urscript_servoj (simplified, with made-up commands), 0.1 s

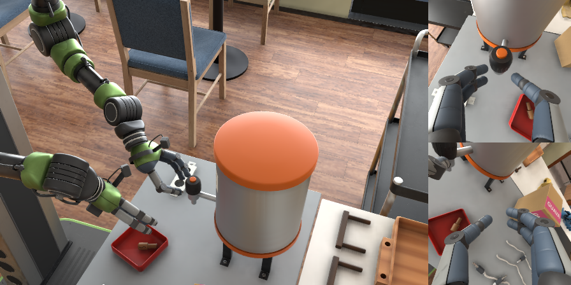R joints 0 -14 112 28 -87 23, 487 -154 202, 73 12 -68, 60 -58 55, 24, tips 0 -21 146, 12 19 146, -12 20 147. L joints -30 -12 97 23 -30 94, 501 17 161, 71 7 -70, 10 -100 0, 40, tips 0 29 145, 12 -28 147, -12 -28 147. Torso joints 816. Camera 830 -702 1068, -22 68 -70, 95 31 0
right: servoj([0.0007, -0.2490, 1.9469, 0.4830, -1.5142, 0.4024])
right: rq_move(207)
right: set_thumb([0.000, -0.021, 0.146])
right: set_index([0.012, 0.019, 0.146])
right: set_middle([-0.012, 0.020, 0.147])
left: servoj([-0.5288, -0.2118, 1.6945, 0.4095, -0.5243, 1.6400])
left: rq_move(175)
left: set_thumb([0.000, 0.029, 0.145])
left: set_index([0.012, -0.028, 0.147])
left: set_middle([-0.012, -0.028, 0.147])
set_torso([0.816])

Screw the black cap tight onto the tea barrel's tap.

right: servoj([0.0010, -0.2448, 1.9421, 0.4830, -1.5149, 0.4026])
left: servoj([-0.4828, -0.1501, 1.6388, 0.4746, -0.5508, 1.5618])
left: rq_move(187)
left: set_thumb([0.000, 0.025, 0.145])
left: set_index([0.012, -0.023, 0.147])
left: set_middle([-0.012, -0.024, 0.147])
